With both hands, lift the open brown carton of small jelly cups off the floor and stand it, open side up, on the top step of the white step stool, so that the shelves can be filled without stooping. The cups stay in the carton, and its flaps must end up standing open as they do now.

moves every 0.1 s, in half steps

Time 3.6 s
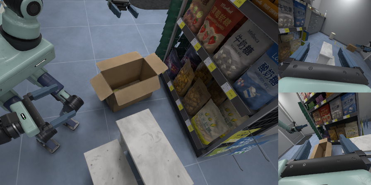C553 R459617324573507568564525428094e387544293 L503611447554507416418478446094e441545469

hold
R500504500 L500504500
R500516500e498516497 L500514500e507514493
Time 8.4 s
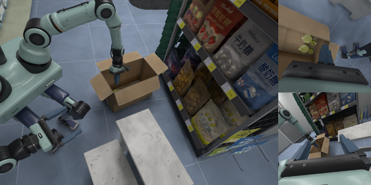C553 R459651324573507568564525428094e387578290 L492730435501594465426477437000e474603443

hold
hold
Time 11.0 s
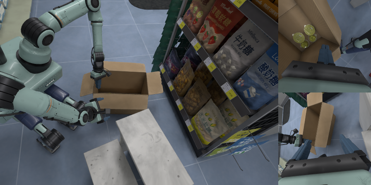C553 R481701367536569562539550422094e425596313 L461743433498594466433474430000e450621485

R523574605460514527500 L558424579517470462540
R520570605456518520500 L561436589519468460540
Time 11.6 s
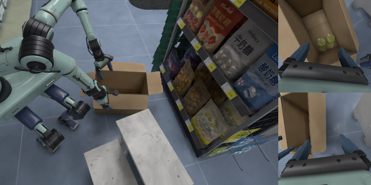C553 R485718392532590529519523405094e434600353 L475729455534593485450504413094e420619499

R507550585465524488500e463540695 L554488604516472467500
R504550584465524485500e461552667 L554494608516472467500
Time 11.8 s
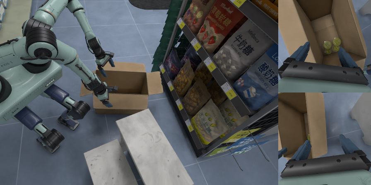C553 R485722399535592518514514402094e431602369 L479728463543590492457512410094e413622500

R500548578469524480500e464560631 L553498607515474468500
R495548567473522482500e468562599 L546500597514476471500
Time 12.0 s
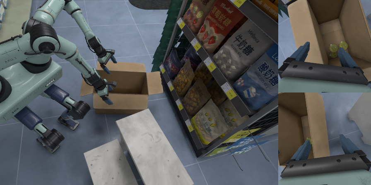C553 R486726405541591508508505400094e428607380 L483728472551586498465519408094e407626501

R489544556479518483500e468558585 L538500578511480478500
R495534542485514486500 L529502560509484482500
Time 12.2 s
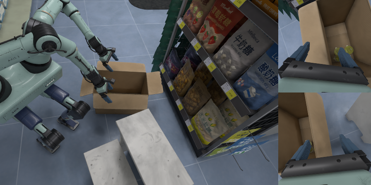C553 R485729409545589501503499400094e426612387 L486728478556583504471524407094e403631502

R495522525 L519500538
hold
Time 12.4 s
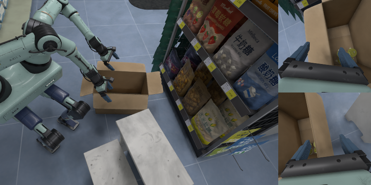C553 R485731411548588498501497400094e424615391 L488728481558581507475526407094e401634502

hold
R501502502499500498500
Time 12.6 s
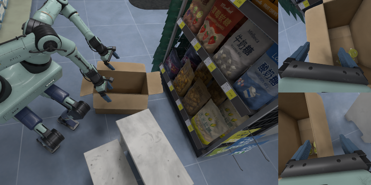C553 R484731411548588497500497400094e424615391 L488728481559581507475526407094e400634502

hold
R500500500
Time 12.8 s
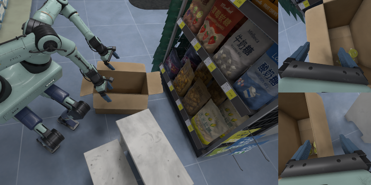C553 R485731411549587497500496400094e424616392 L488728481559581507475526407094e400634502

hold
hold
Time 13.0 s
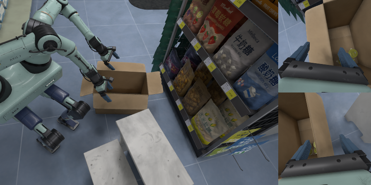C553 R485731411549587497500496400094e424616392 L488728481559581507475526407094e400634502

hold
R506516508500496500500 L497518507500496500500
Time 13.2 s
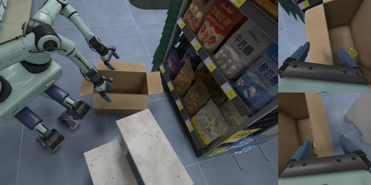C553 R485731411549587497500496400094e424616392 L488728481559581507475526407094e400634502

R510534515500494500500 L495536513500494500500
R511558517500492500500 L492556517500492500500
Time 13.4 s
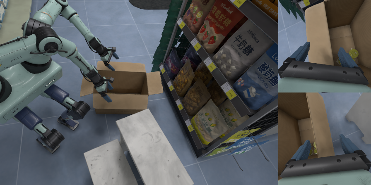C553 R485734413549587498502496400094e424618392 L488731482559581508477526406094e400636502

R509574513 L494564516500494500500
R506580508 L494566509e493564490
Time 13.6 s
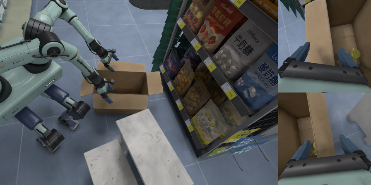C553 R486740414549587499504496400094e425623392 L487736484559581509479526406094e399641501

R502580506 L499566506e497566488
R502572503 L498562501
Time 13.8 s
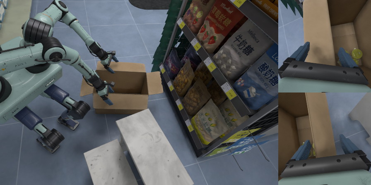C553 R486744414549587499504496400094e425629392 L487740484559581509479526406094e398646500

R500562500 L499556503
R500544490 L498538511
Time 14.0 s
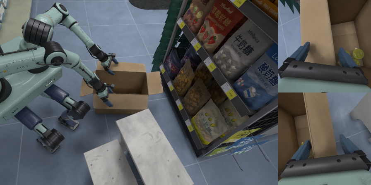C553 R486751414549587499504496400094e425635392 L487746484559581509479526406094e398650499

R501524480 L499520523
R502510472e496502505 L499508530
